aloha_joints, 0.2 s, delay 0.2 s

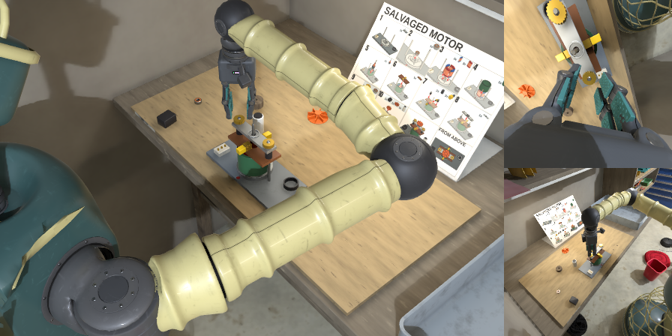R joints 97 33 97 108 -80 -99 -134, 667 -26 188, -1 0 -100, -50 87 0, 36. Torso joints 592. Base. Camera -227 -681 1068, 58 41 -70, 55 -83 -3
[1.699, 0.581, 1.695, 1.892, -1.400, -1.725, -2.335, 0.32, 0.592, 0.000, 0.000, 0.000]

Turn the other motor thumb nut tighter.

[1.678, 0.583, 1.667, 1.905, -1.427, -1.686, -2.362, 0.32, 0.592, 0.000, 0.000, 0.000]
